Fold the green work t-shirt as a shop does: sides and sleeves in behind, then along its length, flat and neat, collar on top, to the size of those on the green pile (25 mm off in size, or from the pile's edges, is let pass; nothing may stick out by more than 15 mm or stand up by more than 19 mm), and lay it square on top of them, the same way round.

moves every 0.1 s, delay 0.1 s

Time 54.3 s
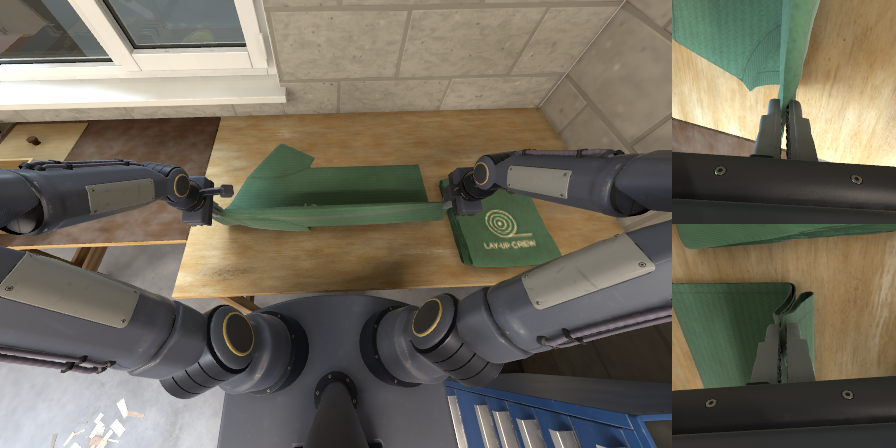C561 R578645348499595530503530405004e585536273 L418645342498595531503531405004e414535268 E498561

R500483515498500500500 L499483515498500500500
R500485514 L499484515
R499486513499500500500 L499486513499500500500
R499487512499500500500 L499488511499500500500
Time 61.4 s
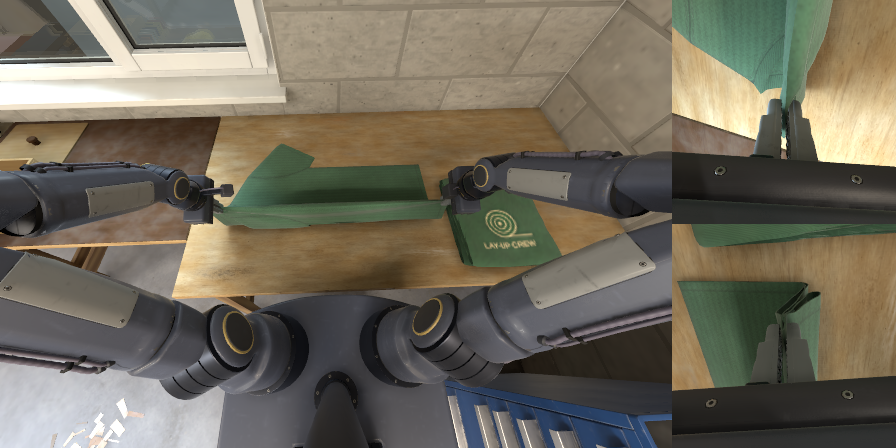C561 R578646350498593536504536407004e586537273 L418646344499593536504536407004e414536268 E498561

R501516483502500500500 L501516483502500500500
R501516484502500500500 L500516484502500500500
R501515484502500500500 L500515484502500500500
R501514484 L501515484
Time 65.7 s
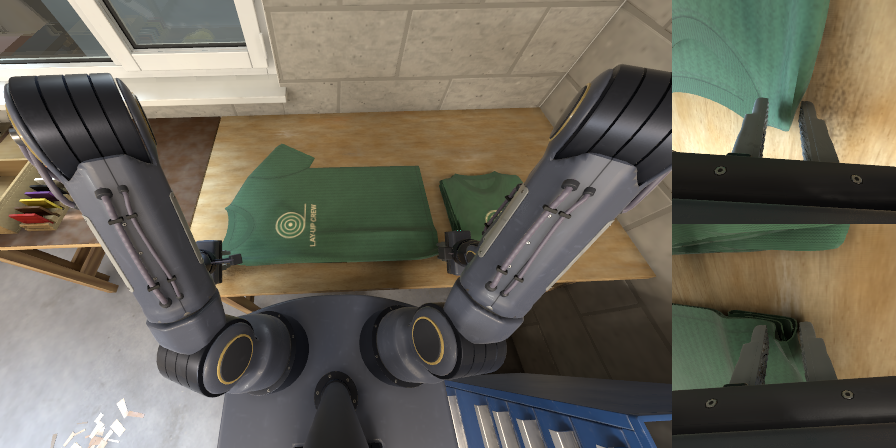C561 R579672322498591542504542409026e571541300 L419672316498591542503542409026e436544303 E498561

R500484492 L500484492
R500484492 L500484492
R500486493 L500486493
R500492496 L500492496
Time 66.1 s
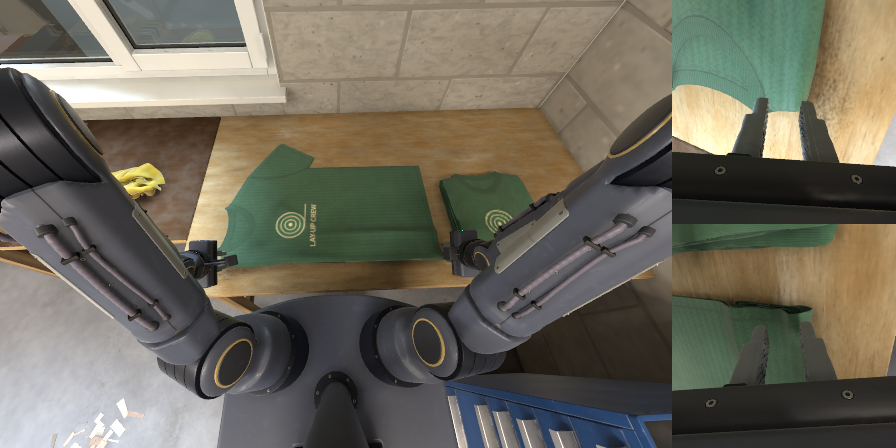C561 R579665319498591542504542409026e573535285 L419665313498591542503542410026e434536289 E498561

hold
hold
hold
hold
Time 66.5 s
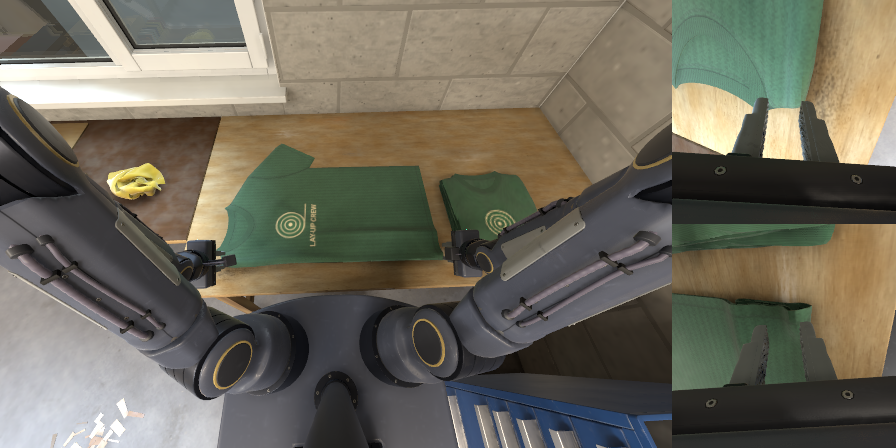C561 R579664319498591542504542409026e574534280 L419664312498591542503542409026e433534283 E498561

Re505501496
Re510501492
Re510501491
Re509501493
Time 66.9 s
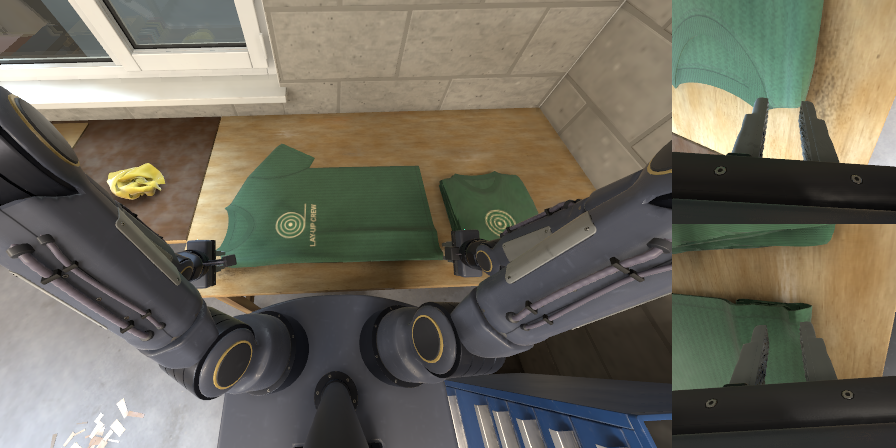C561 R579664319498591542503542409026e576534278 L419664312498591542503542409026e433534283 E498561

Re508501493
Re508502493
R499498500500500500534 L500498500500500500534
R499493505498500500500 L501493505498500499500
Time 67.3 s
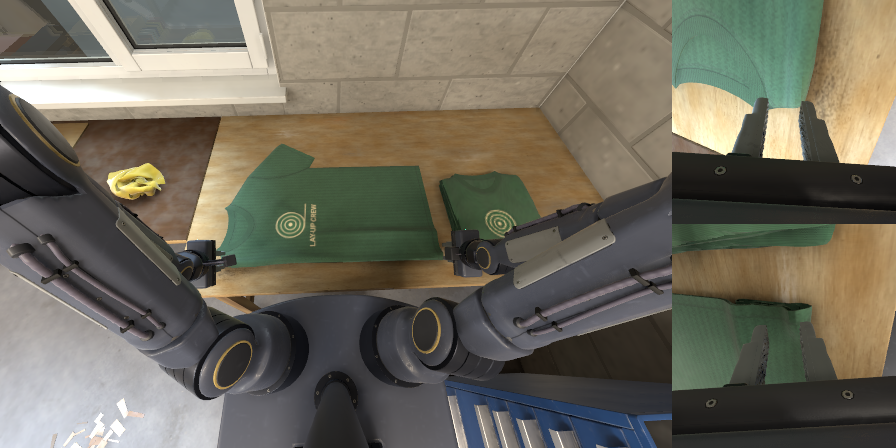C561 R579664319498591542503542409026e580535275 L419664312498591542503542409026e433534283 E498561

R499489511497500500500 L501490509496500499500
R499490510497500500500 L502493509496500499500e474498466
R500493508497500500500 L501494508497500499500e470503472
R500494507498500500500 L497492508498500501500e476503476
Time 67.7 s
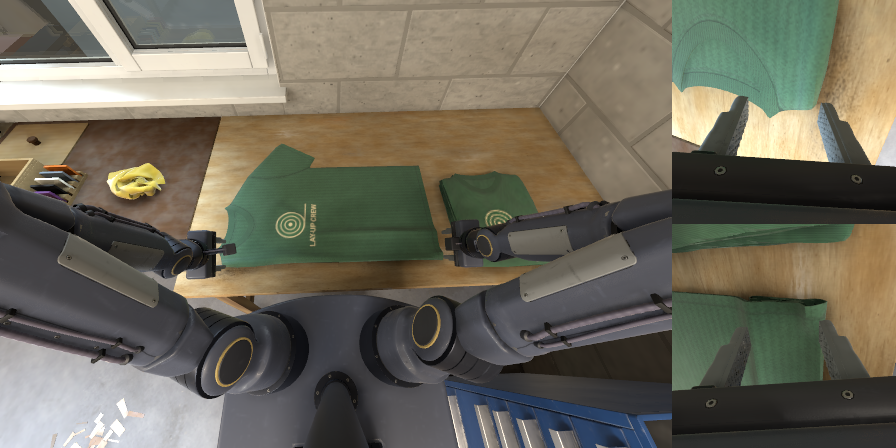C561 R579660323499592538504538408061e581534270 L420661316500593537504537407060e426532272 E498561

R499494507498500500500 L496492510499500502500e483504483
R499494507498500500500 L500494509499500500500e486505488
R499495512497500500500 L501494512497500499500e488504496
R499496522494500500500 L500494521495500500500e490505509
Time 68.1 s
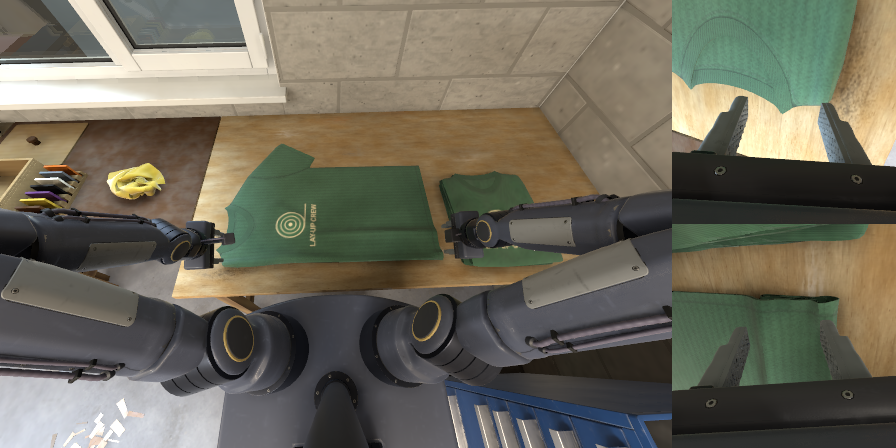C561 R579658326499593535503535407060e581534268 L419658320498594535504535407060e417534264 E498561

R498497530493500500500 L500496530493501500500e491507521
R498497536492500500500 L500497536492501499500
R498496538492500500500 L500497539492500499500
R497497541492500500500 L500498541492500499500
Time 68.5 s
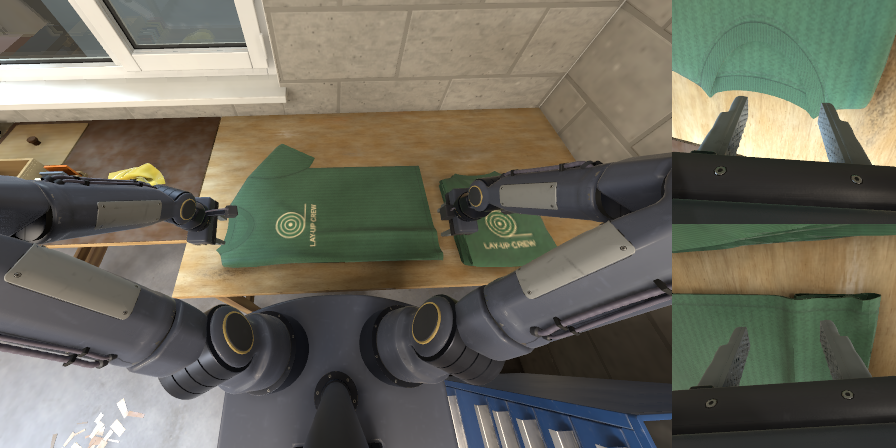C561 R578657338499597526503526403060e584537277 L419656332499597526504526403060e413537271 E498561

R498498541493500499500 L499498542493500500500
R498499541494500499500 L498499541494500500500
R498500540494500500500 L498501539494500500500
R498503538494500500500 L499504538494500500500
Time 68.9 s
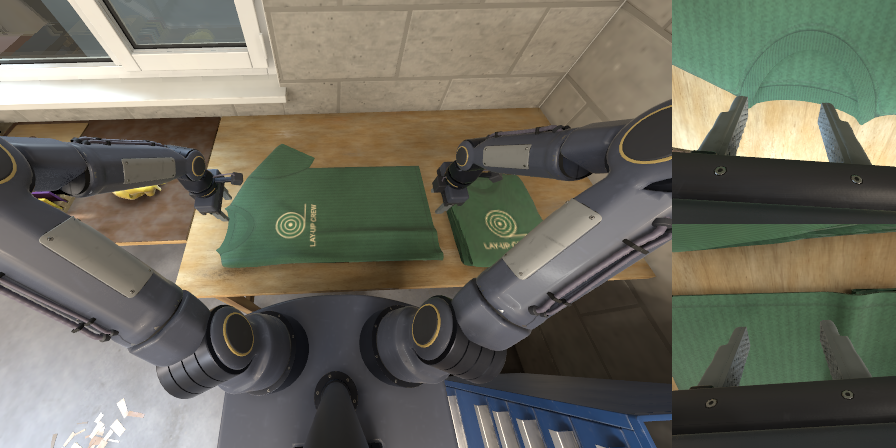C561 R577656356500599514504514401060e585543292 L418656350499599514504514401060e410543286 E498561

R498506536495500500500 L499506537495500500500
R498508534496500500500 L499507534496500500500
R499509531496500499500 L498508531496500500500
R499509528497500499500 L499509528497500500500
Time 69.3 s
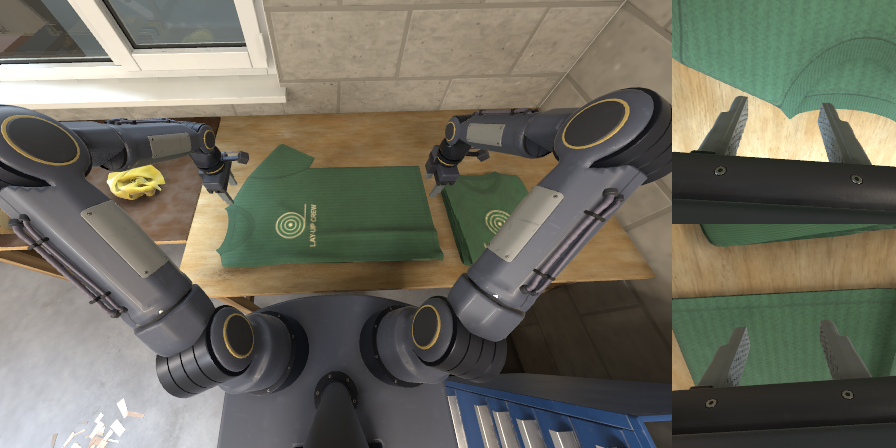C561 R576659372499600506504506400060e584552307 L418659366500600505504505400060e410553301 E498561

R499508524498500500500 L499509524498500500500
R499507519498500500500 L499507519498500500500
R499505513 L500505513
R499502506 L500502506
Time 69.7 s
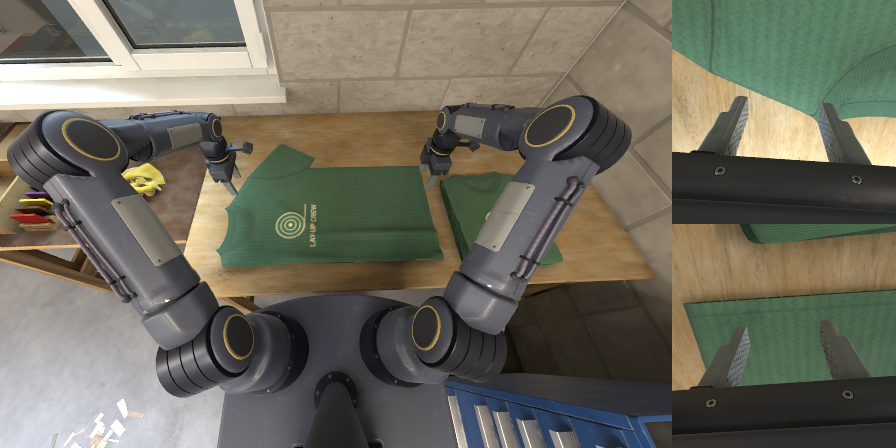C561 R576663384500600500504500400060e582561317 L417663378500600500504500400060e411562311 E498561

R500500500500500500500 L500500500500500500500
L499499499
hold
hold
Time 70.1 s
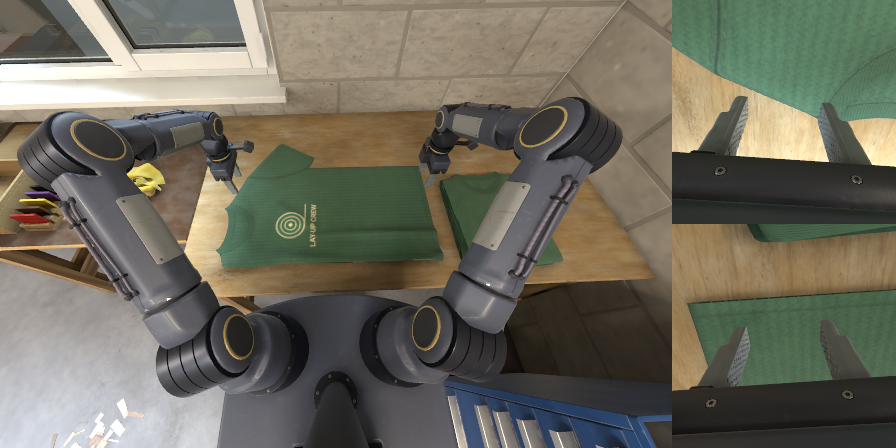C561 R576663385500600500504500400060e582563318 L417663379500600500504500400060e411563312 E498561

R500506499 L501506499
R500513499 L501513500
R500517498 L500517500
R500517498 L500517499
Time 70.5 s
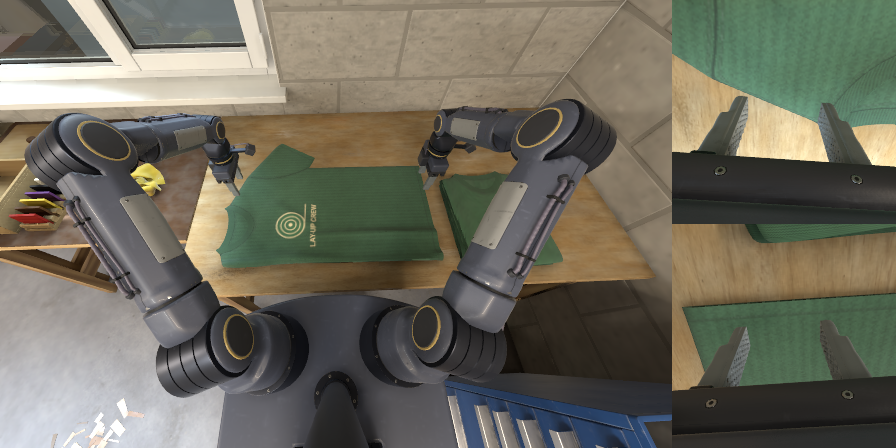C561 R576667385500600500504500400060e582564320 L418667379500600500504500400060e411565313 E498561

R501515498 L500516499
R500514499 L500514499
R500511499 L500511500
R500507499 L500508499
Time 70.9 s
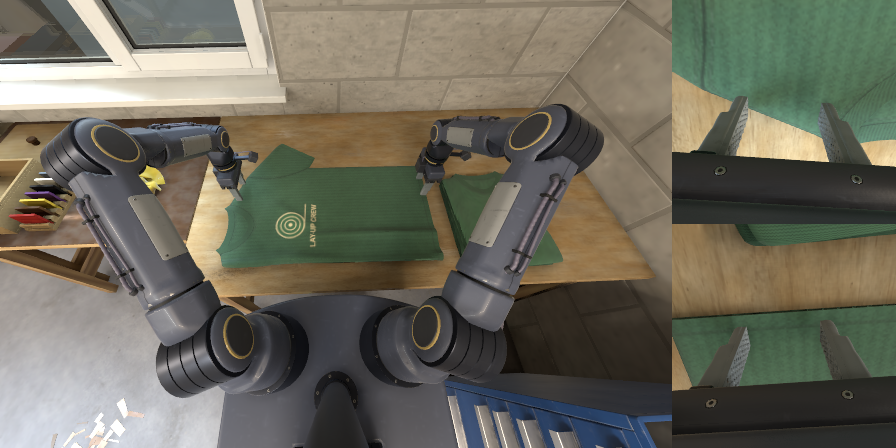C561 R576674385500600500504500400060e582568322 L418674379500600500504500400060e411569316 E498561

R500505499 L500505499
R500504499 L500503499
R500503500 L500502499
L500502499
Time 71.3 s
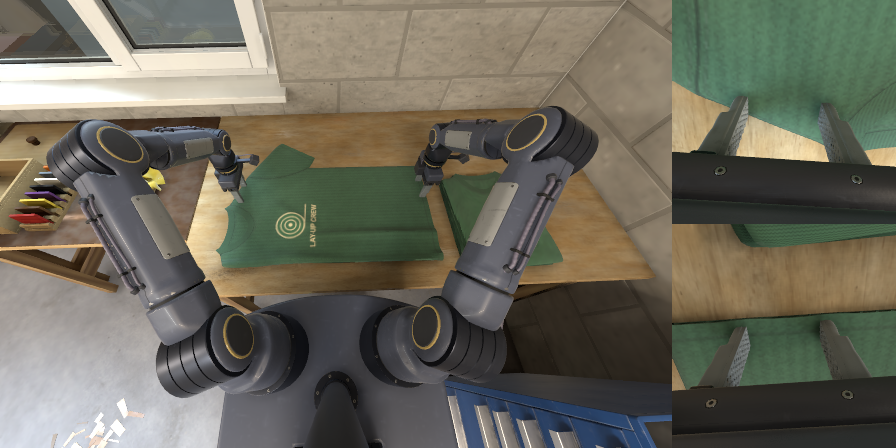C561 R576677385500600500504500400060e582569323 L418677379500600500504500400060e411570317 E498561

R500501499
hold
hold
hold
R500501499500500500497 L500501499500500500497
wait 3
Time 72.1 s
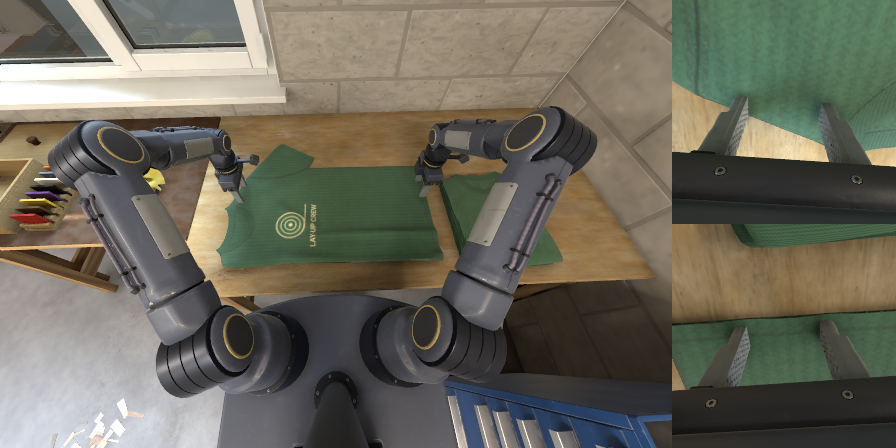C561 R576677385500600500504500400060e582570323 L418677379500600500504500400059e411570317 E498561

L500501499500500500497
R500501499500500500497
L501501499501500500497
R500501499500500500497
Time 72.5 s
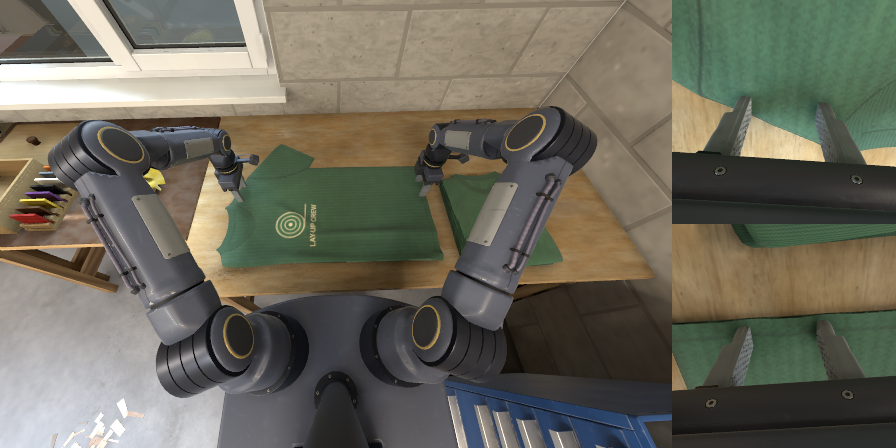C561 R576677385500600500504500400055e582570323 L418677379500600500504500400055e410571317 E498561

L500501499500500500497
R500501499500500500497
L500501500500500500497
R500501499500500500497
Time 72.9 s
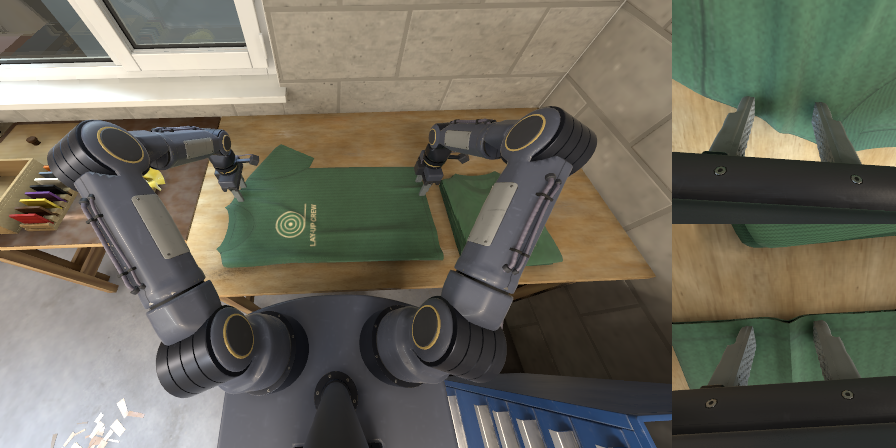C561 R576677385500600500504500400050e582570323 L418677379500600500504500400049e410570317 E498561

L501501499500500500497
R500501499500500500497
L500501499501500500497
R500501499500500500497
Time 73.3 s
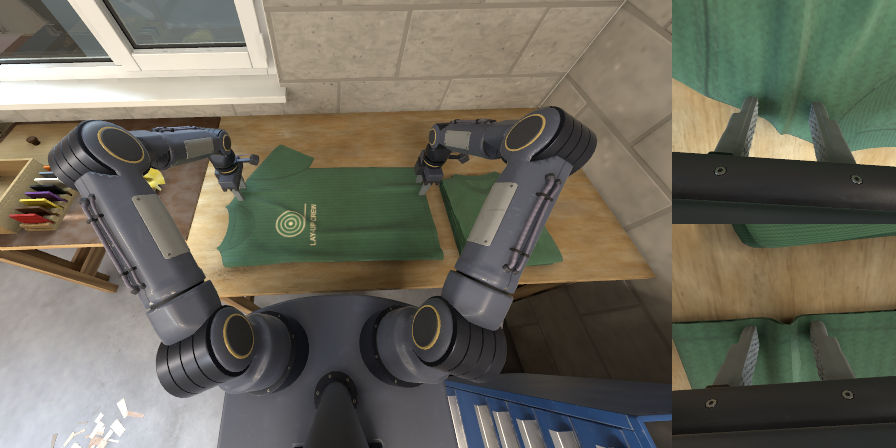C561 R576677385500600500503500400044e582570323 L418677379500600500504500400044e411571317 E498561

L500501499500500500497
R500501498500500500497
L500501500500500500497
R500501499500500500497
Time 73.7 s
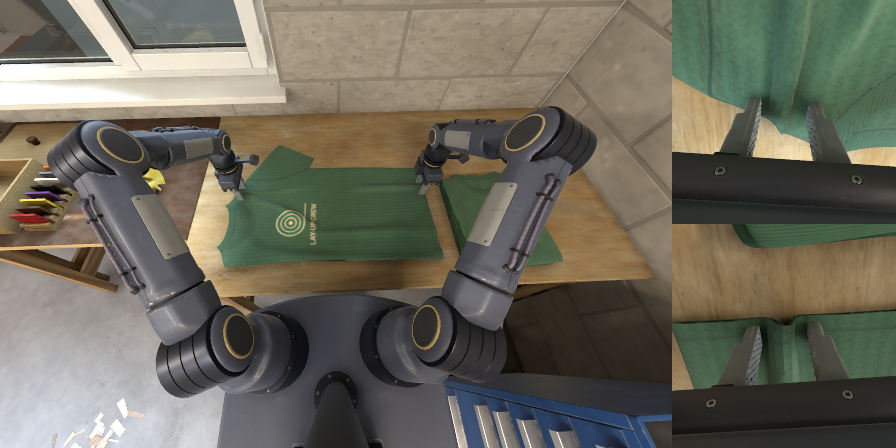C561 R576677385500600500503500400039e582570323 L418677379500600500504500400038e410570317 E498561

L500501499500500500497
R500501499500500500497
L501501499500500501497
R500501499500500500497
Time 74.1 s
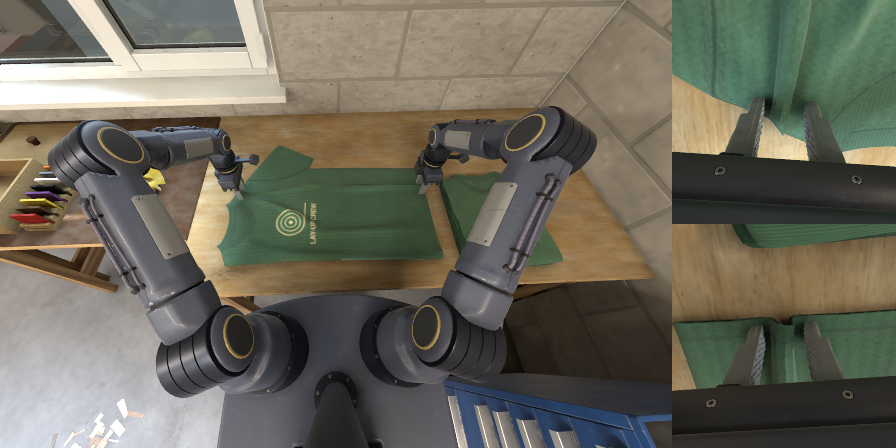C561 R576677385500600500503500400034e582570323 L418677380500600500504500400033e410571317 E498561

L500501499501501500497
R500501498500500500497
L500501499500500500497
R500501499500500500497
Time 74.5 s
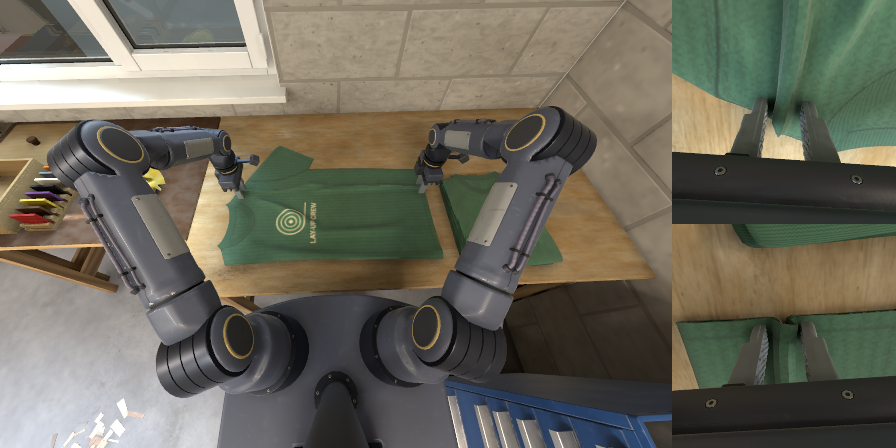C561 R576677385500600500503500400028e582570323 L418677380500600500504500400027e411570317 E498561

L500501499500500500497
R500501499500500501497
L500501499500500500497
R500501499500500500497
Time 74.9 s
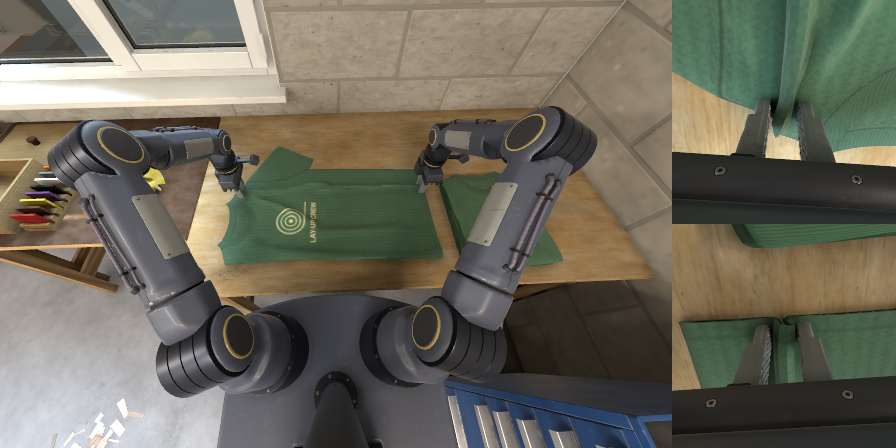C561 R576677385500600500503500400023e583570323 L418677380500600500504500400022e411570317 E498561

L500502499500500500497
R500501499500500500497
L500501499500500500497
R500501498500500500497
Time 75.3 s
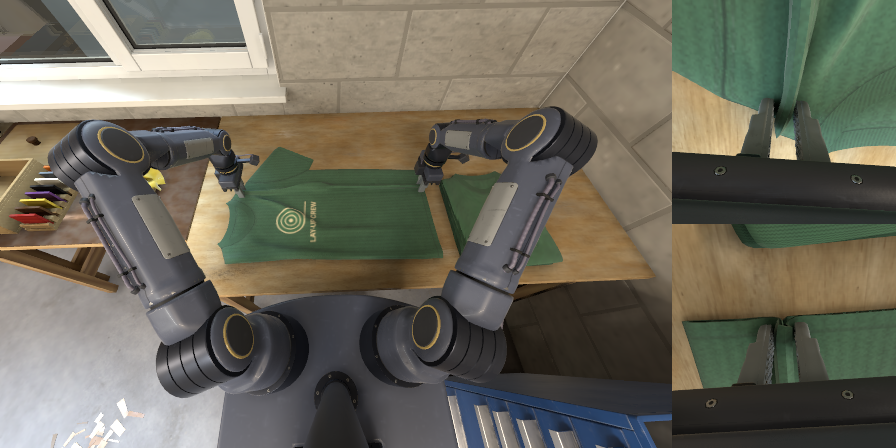C561 R576677385500600500503500400018e583570323 L418677380500600500504500400017e411570317 E498561

L500501499500500500497
R500501499500499500497
L500501499501500500497
R500501499500500500497
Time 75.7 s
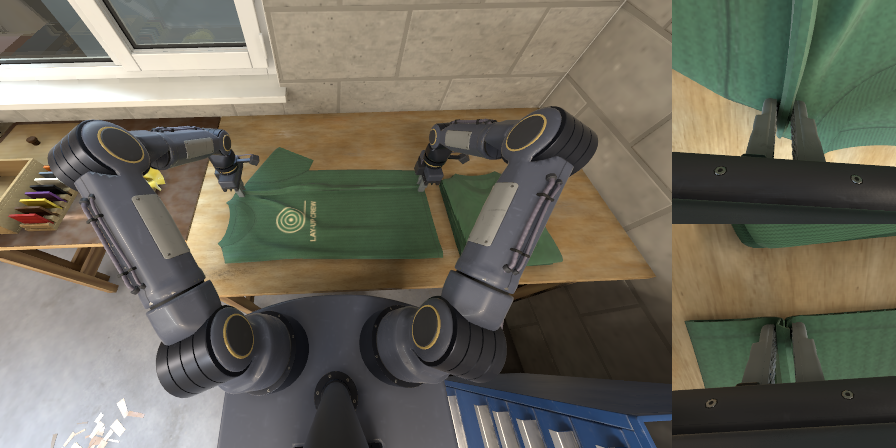C561 R576677385500600500504500400014e583570323 L418677379500600500504500400012e411570317 E498561

L500501499500500500497
R500501498500500500497
hold
R500501499500500500497
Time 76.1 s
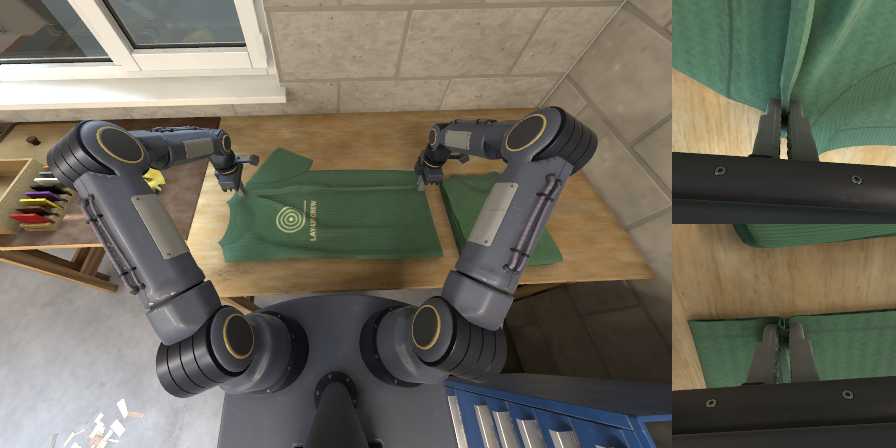C561 R576677385500600500504500400009e583570323 L418677379500600500504500400005e410570317 E498561

hold
L500501500500500500507
hold
hold
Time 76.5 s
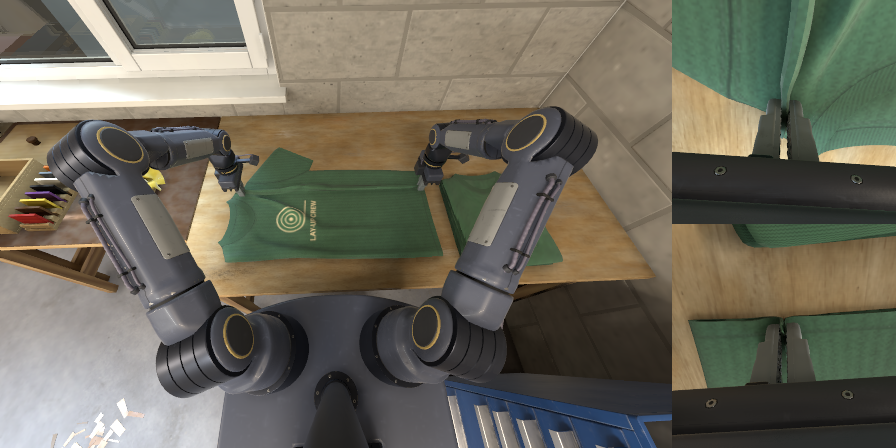C561 R576677385500600500504500400005e583570323 L418677380500600500504500400005e410570317 E498561

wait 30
R500501499500500500490 L500501499500500500490
hold
hold
hold
hold
